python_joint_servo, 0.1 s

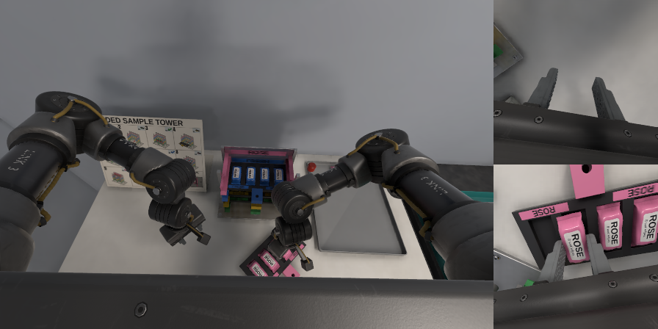R joints 64 11 -118 117 -71 -37 150, 279 -110 48, 0 0 -100, -71 71 0, 31. L joints 76 21 -121 130 -70 -32 61, 299 181 113, 0 0 -100, -69 73 0, 51. Torso joints 938. Base. Head 1 56. Camera 122 4 771, 56 1 -83, 2 -100 0
right.servo_j([1.122, 0.193, -2.063, 2.035, -1.238, -0.648, 2.624])
right.gripper.move(0.031)
left.servo_j([1.333, 0.361, -2.112, 2.274, -1.219, -0.567, 1.058])
left.gripper.move(0.051)
torso.move(0.938)
base.move(0.000, 0.000, 0.000)
head.move(0.017, 0.976)

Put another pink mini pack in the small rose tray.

right.servo_j([1.114, 0.178, -2.065, 2.025, -1.245, -0.656, 2.673])
right.gripper.move(0.025)
left.servo_j([1.332, 0.361, -2.112, 2.271, -1.218, -0.567, 1.056])
